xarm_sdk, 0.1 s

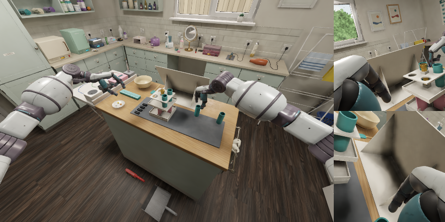R 776 -220 120, 0 0 -100, 95 30 0, 32, tips 21 21 153, 22 94 155, 9 54 93. L 801 310 213, -4 -56 -83, -60 68 -43, 27, tips 21 -25 153, 23 -91 155, 8 -54 93. Base. Head 0 43. Camera 131 0 649, 73 0 -68, 0 -100 0
right.set_servo_cartesian([775.9, -220.1, 119.7, -179.9, 0.0, 107.6])
right.set_gripper_position(230)
right.move_thumb(21.2, 21.4, 152.9)
right.move_index(21.8, 94.0, 154.9)
right.move_middle(8.7, 54.1, 92.6)
left.set_servo_cartesian([801.4, 310.2, 212.8, -152.8, -21.4, -149.0])
left.set_gripper_position(194)
left.move_thumb(21.3, -24.8, 153.4)
left.move_index(22.6, -90.7, 155.3)
left.move_middle(8.2, -54.0, 92.5)
base.move(0.0, 0.0, 0.0)
head.move(0.1, 43.0)

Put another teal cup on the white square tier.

right.set_servo_cartesian([776.1, -219.6, 101.7, -180.0, 0.1, 107.6])
right.set_gripper_position(227)
right.move_thumb(21.3, 21.4, 152.9)
right.move_index(21.8, 93.9, 154.9)
right.move_middle(8.7, 54.1, 92.8)
left.set_servo_cartesian([801.6, 310.3, 213.2, -152.8, -21.4, -149.0])
left.set_gripper_position(195)
left.move_thumb(21.4, -24.7, 153.4)
left.move_index(22.5, -90.7, 155.3)
left.move_middle(8.1, -54.2, 91.9)
base.move(0.1, 0.0, 0.0)
